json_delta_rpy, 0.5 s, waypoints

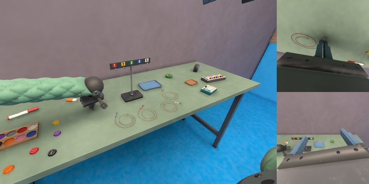R 496 -540 1377, 98 -6 -21, 0 -97 26, 110. L 787 -70 865, 50 13 -86, -25 97 0, 5. Camera 139 -46 1319, 76 -39 -52, -46 -89 0

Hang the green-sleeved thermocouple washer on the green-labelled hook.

{"right": {"position": {"x": 0.2, "y": 0.0, "z": 0.1}}, "left": {"position": {"x": -11.3, "y": -5.3, "z": 48.3}, "rotation": {"roll": -1.0, "pitch": 0.6, "yaw": 2.9}, "grip": 0.00}}
